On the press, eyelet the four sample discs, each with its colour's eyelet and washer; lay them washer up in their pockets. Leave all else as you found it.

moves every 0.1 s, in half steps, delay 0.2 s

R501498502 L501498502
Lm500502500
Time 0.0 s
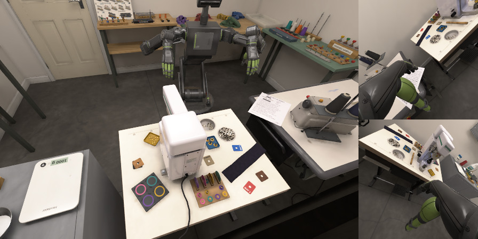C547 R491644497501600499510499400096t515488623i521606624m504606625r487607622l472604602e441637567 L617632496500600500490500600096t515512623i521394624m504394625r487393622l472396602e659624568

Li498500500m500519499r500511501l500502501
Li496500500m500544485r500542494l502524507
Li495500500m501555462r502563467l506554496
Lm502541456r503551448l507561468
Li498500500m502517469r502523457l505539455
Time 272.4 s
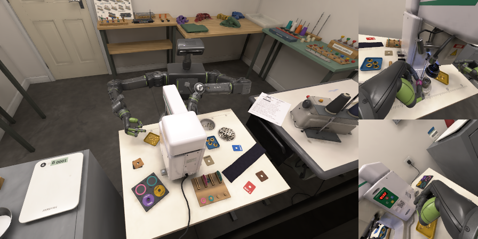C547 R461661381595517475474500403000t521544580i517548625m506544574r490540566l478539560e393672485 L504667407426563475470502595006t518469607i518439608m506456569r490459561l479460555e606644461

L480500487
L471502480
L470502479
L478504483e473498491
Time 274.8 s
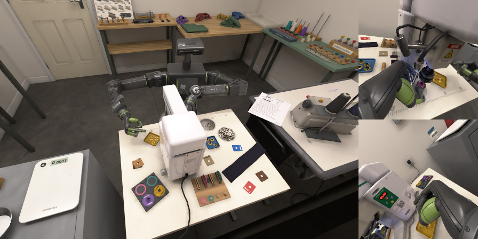C547 R461661381595517475474500403000t521544580i517548625m506544574r490540566l478539560e393672485 L499668402426563475470503595014t517473607i517433608m506457574r490460566l478461559e600645458

L559492520
L543494516
L524496509
L509496504
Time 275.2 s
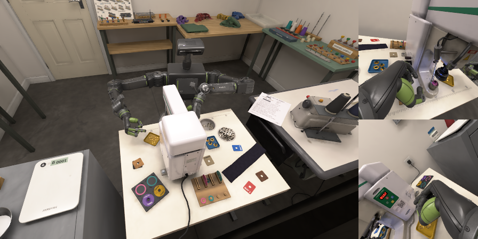C547 R461661381595517475474500403000t521544580i517548625m506544574r490540566l478539560e393672485 L512667406426563475470503595014t517473607i517433608m506457574r490460566l478461559e612645464

hold
L501498502
hold
Lt501500501i500499502
Lt501506508i498492510
Lt500519516i497477516
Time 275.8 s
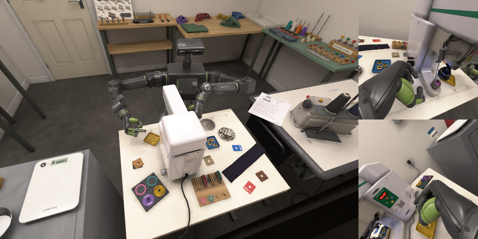C547 R461661381595517475474500403000t521544580i517548625m506544574r490540566l478539560e393672485 L514666407426563475470503595014t517473607i517433608m506457574r490460566l478461559e615645465

Lt499531516i498469513
Lt500529508i500475505
Lt498520500
Lt498510498i501494499
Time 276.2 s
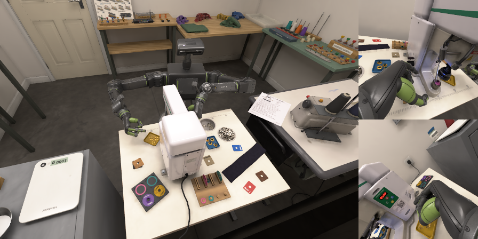C547 R461661381595517475474500403000t521544580i517548625m506544574r490540566l478539560e393672485 L514666407426563475470503595053t517498625i514403626m506457574r490460566l478461559e615645465

hold
hold
hold
L520496497500504496500t500489501i500512501
L541492493499510491500t500486501
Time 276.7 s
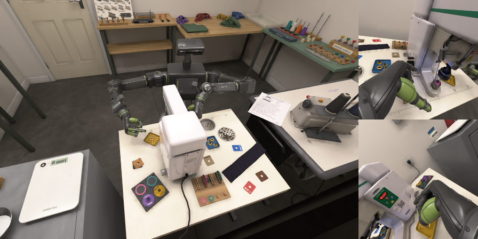C547 R461661381595517475474500403000t521544580i517548625m506544574r490540566l478539560e393672485 L514666407426563475470503595071t515512623i515396624m506457574r490460566l478461559e615645465

L565490490498514485500t500485501i500513501e543496532
L581488487497518480500t500488500i500511500
L594486484498520478500t500487500i500511500
L595486483499522475500t500487500i500510500
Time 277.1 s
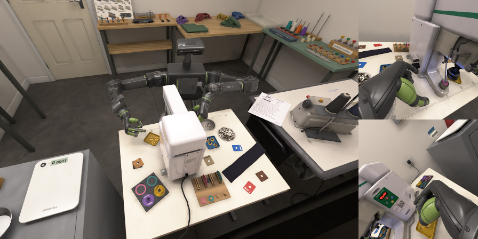C547 R461661381595517475474500403000t521544580i517548625m506544574r490540566l478539560e393672485 L524666405431569480478506597049t515497624i515410626m506457574r490460566l478461559e620645469

L595484483499522475500t500488500i500511500
L595486483499522475500t500490500i500512500
L595488483499522475500t500491500i500513500
L595486483497522476500t500491500e515504517
